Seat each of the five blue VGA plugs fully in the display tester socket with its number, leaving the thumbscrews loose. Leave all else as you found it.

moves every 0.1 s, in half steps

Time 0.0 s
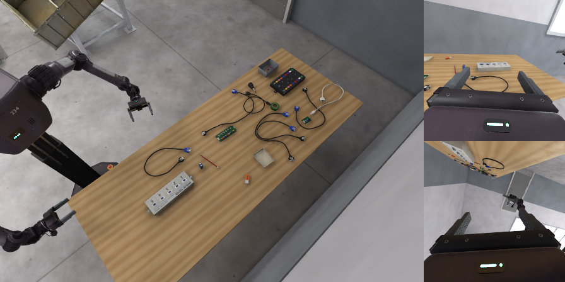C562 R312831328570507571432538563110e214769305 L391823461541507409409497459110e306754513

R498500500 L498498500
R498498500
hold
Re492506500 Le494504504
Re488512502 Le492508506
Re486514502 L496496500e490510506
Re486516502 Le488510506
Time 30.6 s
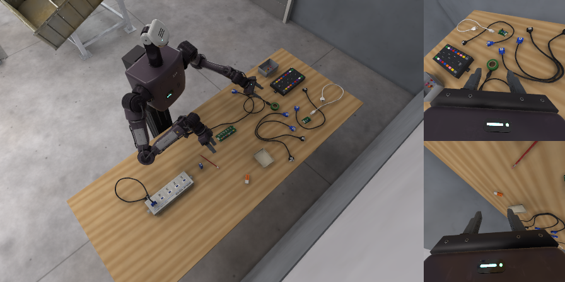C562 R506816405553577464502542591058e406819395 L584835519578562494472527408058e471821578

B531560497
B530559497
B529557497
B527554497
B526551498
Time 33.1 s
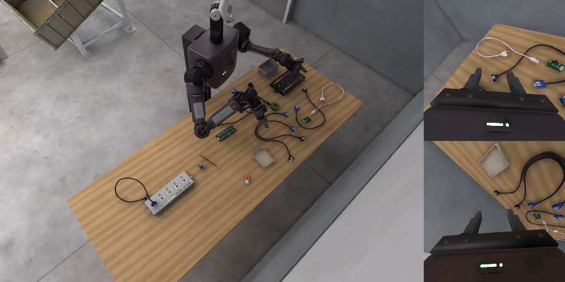C562 R579816443552577462505542591058e483819438 L660835554578562492469527409058e553821619

L489506474498502502500
L483514448496504504500
L477522426496508506500
L474526417496510506500e534504481
L472526411494510506500
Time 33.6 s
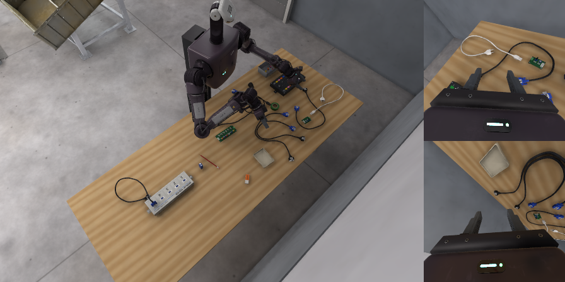C562 R580816443552577462505542591058e483819438 L655841536574565485462522410058e560821617

L470526409492510508500
L470526409494510508500
L470528409494510506500
L470528409494512506500e523516452
L470526409492512508500
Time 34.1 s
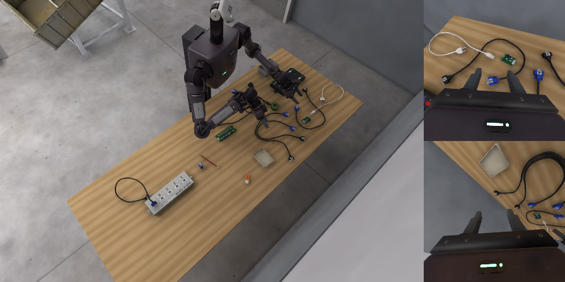C562 R579816443552577462505542591058e483819438 L648849511568569474452514413058e570823607

L468526409492510508500
L470528411494510508500
L472528411494510508500
L470530411492512506500e503516438
L472534415492512506500
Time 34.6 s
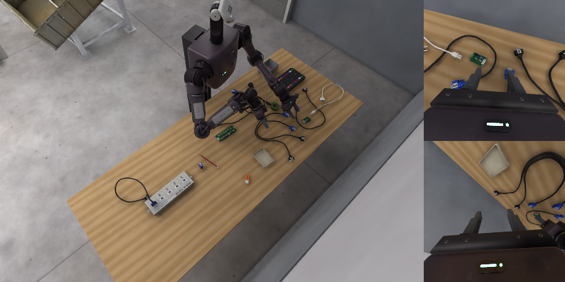C562 R579816443552577462505541591058e483819438 L640858486560571463443504418058e573827592

L473540425494510506500
L479544442496506506500
L487538466496504504500
L494528486
L496514498
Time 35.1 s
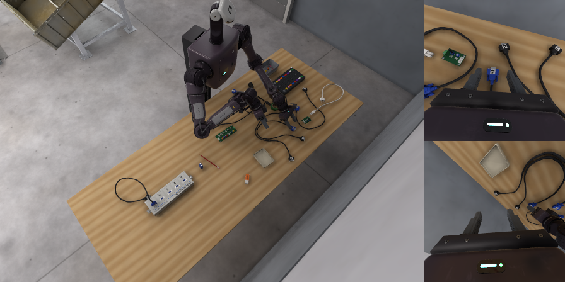C562 R579816443552577462505541591058e483819438 L636868474555572458440500420058e574829582

hold
hold
L500500502
L500500502502500500500
L504500506508500508500
L508500512516500516500
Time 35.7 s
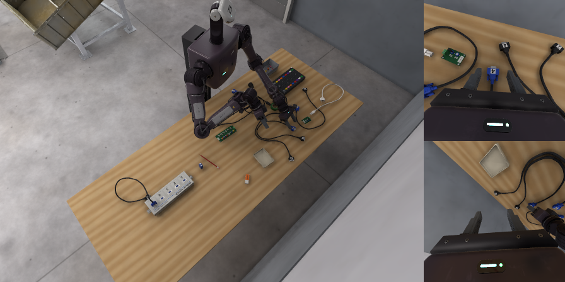C562 R579816443552577462505541591058e483819438 L636868475555573459440501420058e573829581

L514500516526500525500
L520498522533500533500
L520498524535500535500
L518500524535502537500
L518498524537500537500
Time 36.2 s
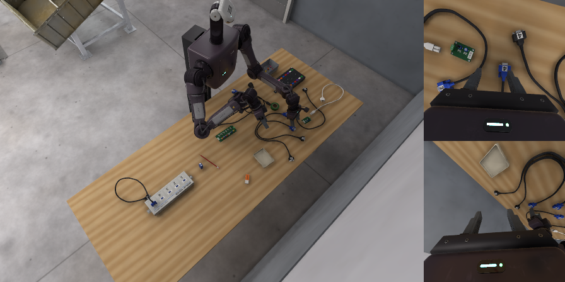C562 R579816443552577462505541591058e483819438 L642869480532593482439506421058e572827559

L516494524537500535500
L517492526535500535500
L517492526533500535500
L514490520527500529500e565414447
L508492514520500518500e555422463
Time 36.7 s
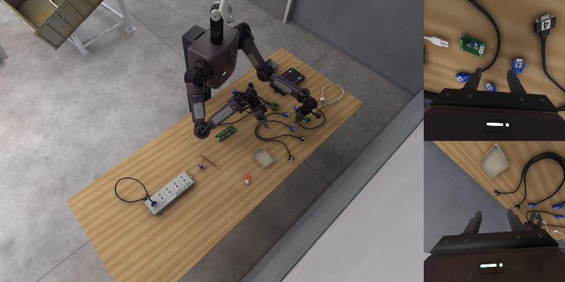C562 R579816443552577462505541591058e482819437 L647868486496598517435511425058e587809540

L502494510512500508500e530452481
L498496508504500502500
L496498504
hold
R498500502
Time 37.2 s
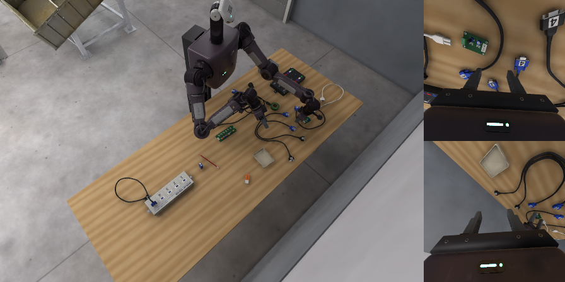C562 R579816443552577462505541591058e482819437 L648867488492597523435512425058e590804538

R494502498496494504500 L496500500496500496500
R488502494490488508500 L492500496490500490500
R480506490482480514500 L488502490480500482500
R474510485476470520500 L484502486475500473500
R472512483474466523500 L482504486471500467500
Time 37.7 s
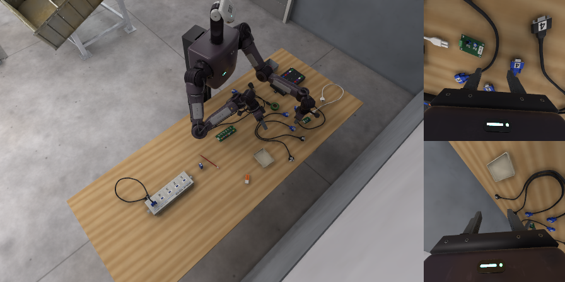C562 R576818440550577461486552584058e478820438 L646868485506599509436511424058e582816544

R472510483472466523500 L482502484469500465500
R474512483472464523500 L482502482467500467500
R474512481471464525500 L482502480465500467500
R472512481471464525500 L480500480465500467500
R472512483473464527500 L480498482467502469500
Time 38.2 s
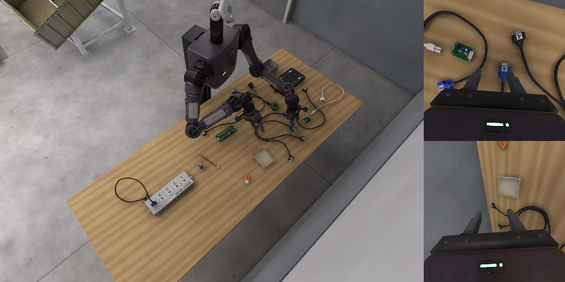C562 R568822435546577456447563556058e469820440 L641868479537590478439506421058e576827567

R472512481473464527500 L480498482467502469500e520494590
R472512481473464527500 L482498484469500473500e525484575
R472512481473464527500 L486498490478500480500e521484548
R472512481475464528500 L492496494486502486500e516488524
R472512481475464528500
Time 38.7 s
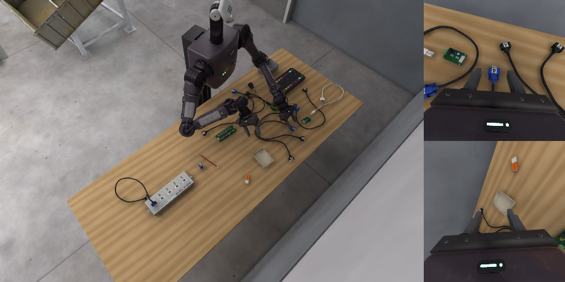C562 R561825429541578452417554516058e460821442 L636868475555573458439500421058e581824585

R472512481475464528500
R472512481477464530500
R472510483477466530500
R472510483477464530500
R472512481477464532500
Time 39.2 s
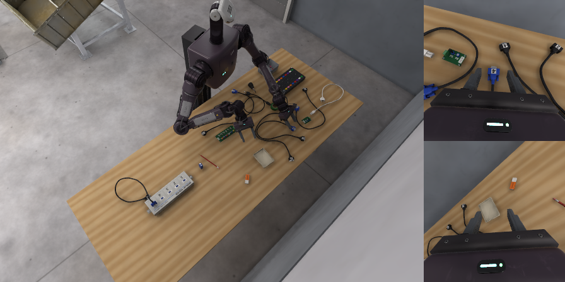C562 R553829424536578449407527475058e452821446 L637868475555572458439500421058e581824586

R472512481477464532500
R472512481477464532500
R472512483479464532500
R472512483481464532500
R472512483481466532500
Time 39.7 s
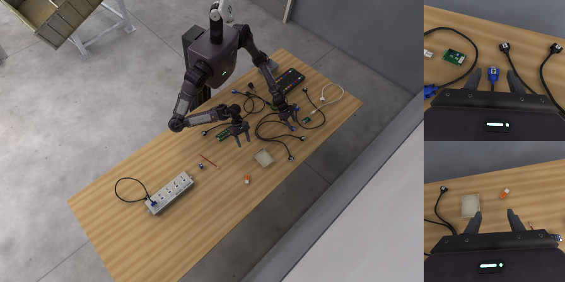C562 R546833418531577445419491442058e445820450 L637868475555572458439500421058e581824585

R472512481481466532500
R472512481481466532500
R474510483483468530500
R478506488488476524500
R486504494492486514500
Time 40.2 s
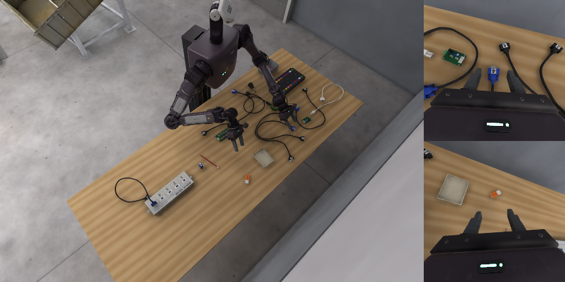C562 R539836413527577442447461425058e439819454 L636868475555572458439500421058e581824585

R494502498496494506500
hold
R498498502500500500500
hold
hold
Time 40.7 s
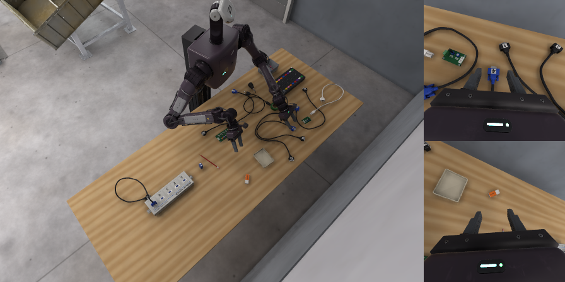C562 R539836413526577441450459424058e438818454 L637868475555572458439500421058e581824585

hold
hold
R500500502 L500500504
R502500504
L500500504
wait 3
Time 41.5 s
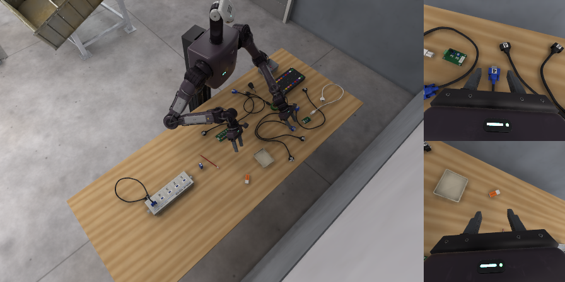C562 R539836413526577441450459424058e438818454 L637868475555572458439500421058e581824586

L500502500496498496500
L502508498490498490500
L504514498486500484500
L504518498482500478500
L504518498482500478500
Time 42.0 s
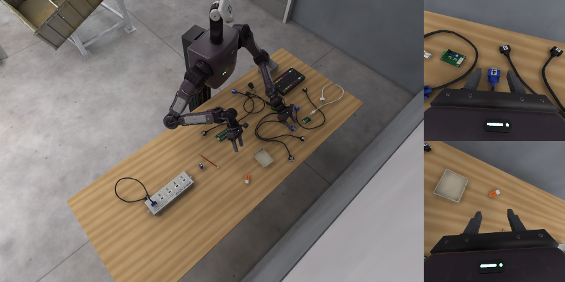C562 R539836413526577441450459424058e438818454 L637871475561563453439500421058e584822588

L506518498484500480500
L506520496490500486500
L504520496496500494500
L504514498498500498500
L502510498
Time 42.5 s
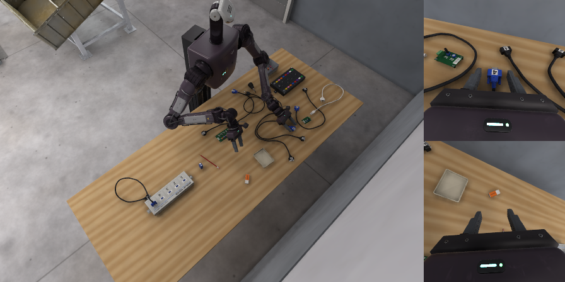C562 R539836413526577441450459424058e438818454 L639877473569550447439500421058e583823586

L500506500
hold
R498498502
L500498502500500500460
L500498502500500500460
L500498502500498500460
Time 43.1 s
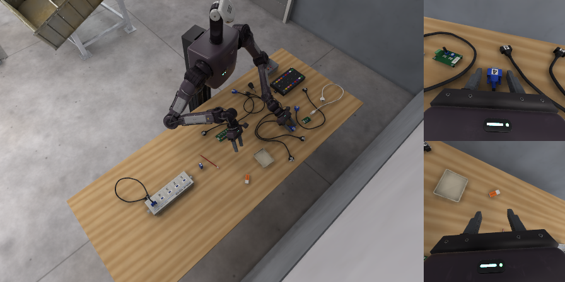C562 R539836413526577441450459424058e438818454 L640878473569550447439500421056e583823585

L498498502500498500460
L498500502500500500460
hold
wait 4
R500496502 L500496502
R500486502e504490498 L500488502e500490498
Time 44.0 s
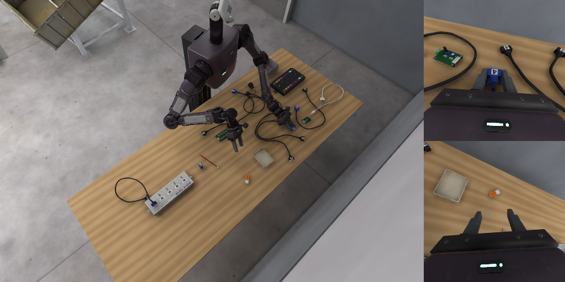C562 R539836413526577441450459424058e438818454 L640877473569550448440500420033e583823585

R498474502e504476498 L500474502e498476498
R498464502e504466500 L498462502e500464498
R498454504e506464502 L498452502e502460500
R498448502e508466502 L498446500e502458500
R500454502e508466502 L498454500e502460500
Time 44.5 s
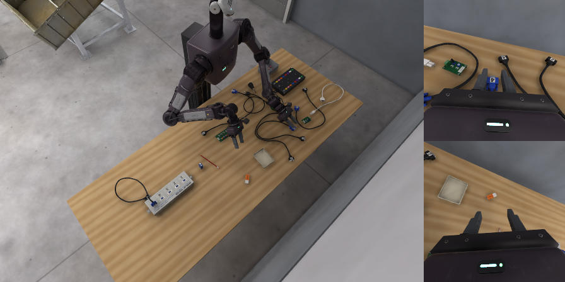C562 R539824413526577441450459424058e439809454 L639865473569550447440500420023e583814585

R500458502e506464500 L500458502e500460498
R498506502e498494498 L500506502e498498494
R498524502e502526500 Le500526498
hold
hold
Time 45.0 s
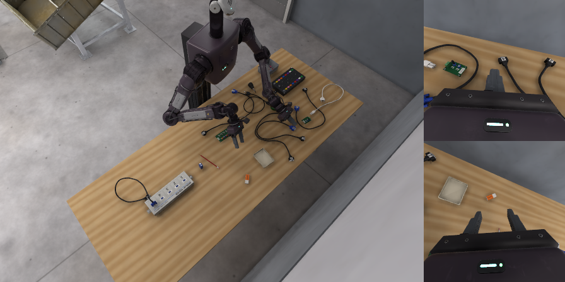C562 R539824413526577441450459424058e439808454 L640865473569550448440500420000e583812586

hold
L498500504502498504540
L498502504506496508540
L500504506510494514540
L502506508512492518540
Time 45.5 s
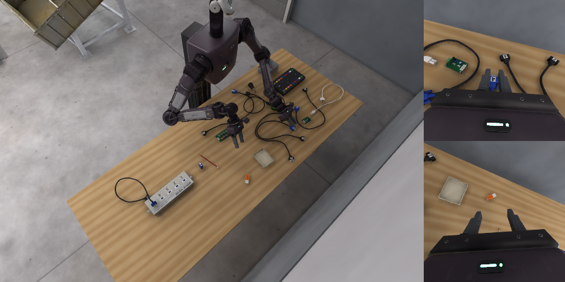C562 R539824413526577441450459424058e439808454 L640866474566558453443499418025e583812585

L502506512514490520540
L502506512514490520500
L500504508512494516500
L498502506508496510500
L498500506504498506500
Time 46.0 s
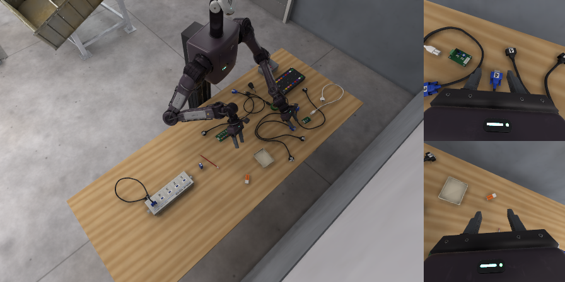C562 R539824413526577441450459424058e439808454 L640868476560571464448500415057e582813582

hold
L500498502
hold
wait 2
L498504500496502494500
L498508498492504488500
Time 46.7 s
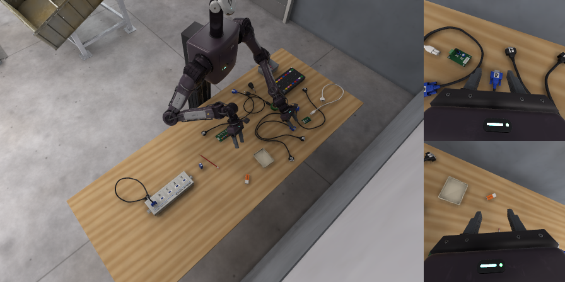C562 R539824413526577441450459424058e439808454 L640869476561570462447500415057e582813582

L496514498488506484500
L496518496484508478500
L496520496484508476500
L496520496486508478500
L500520494490506486500
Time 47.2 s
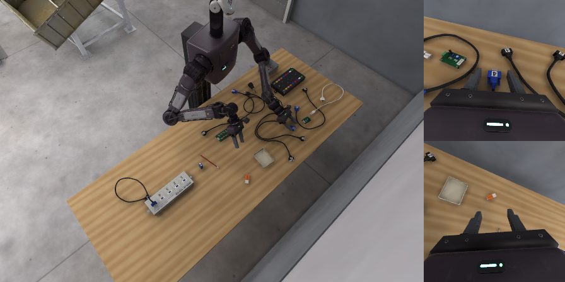C562 R539824413526577441450459424058e439808454 L639875474569552450441500419057e582813583

L504520496494502494500
L504516498498500498500
L502512498
hold
hold
L498498502500500500460
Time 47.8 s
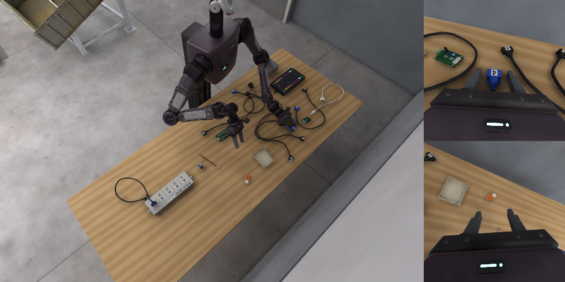C562 R539824413526577441450459424058e439808454 L640878473570550449441500419057e581814580

L498498502500500500460
L498500502500500500460
hold
L500498502500500500460
L500498502500500500461
hold
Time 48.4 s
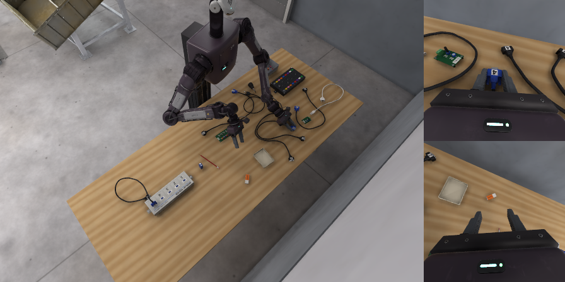C562 R539824413526577441450459424058e439808454 L640878473570550449441500419033e581814580

hold
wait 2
R498494502 L498494502
R498484502e504488500 L498484502e498488498
R500470502e502472500 L500470502e496472496
R500458502e504462500 L500458502e498460498
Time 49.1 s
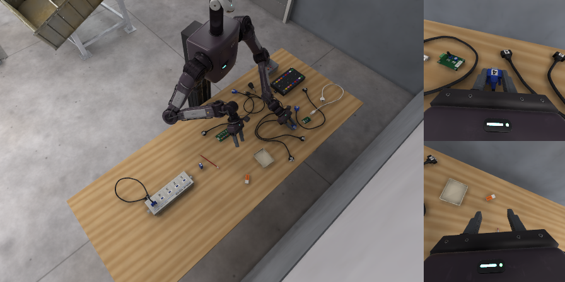C562 R539820413526577441450459424058e439805454 L640874473570550449441500419033e581811580

R498450502e508464500 L498448502e502456502
R498448504e508466502 L498446502e504456502
R498454504e506464500 L500454502e502458500
R500458502e504462498 L500460502e500460498
R500460502e504462500 L500460500e500460496
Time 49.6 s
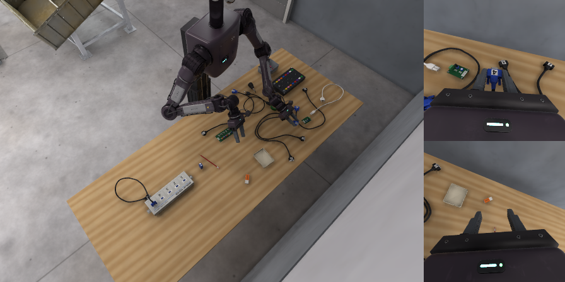C562 R539807413526577441450459424058e440794454 L640861473570550449441500419033e582799581

R498460502e502462500 L498458500e500460496
R498460502e502462500 L498458502e500460498
R498460502e504462500 L498458504e500460498
R498460502e504462500 L500460502e500460498
R498466502e502460498 L500466502e498462494
